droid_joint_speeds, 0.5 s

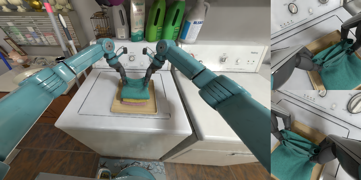R joints 84 6 -59 52 73 -93 51, 567 -18 988, -58 33 -74, 79 1 -61, 3, tips 14 30 126, 20 48 125, 3 48 126. L joints 85 22 -66 62 83 -91 51, 565 105 989, -57 -35 -74, -79 -1 61, 0, tips 13 -34 127, 22 -50 125, 5 -49 127. Torso joints 300. Base. Camera 151 7 1356, 69 6 -72, 8 -100 0

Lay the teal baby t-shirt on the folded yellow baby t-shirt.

[-0.01, 0.03, 0.00, 0.08, -0.03, 0.03, 0.03, 0.78, -0.004, -0.058, 0.012, 0.003, 0.056, 0.012, -0.002, 0.056, 0.010, -0.01, 0.03, 0.00, 0.08, -0.03, 0.03, 0.03, 0.81, -0.002, 0.070, 0.013, 0.002, -0.048, 0.012, -0.002, -0.047, 0.007, 0.000, 0.000, 0.000, 0.000]
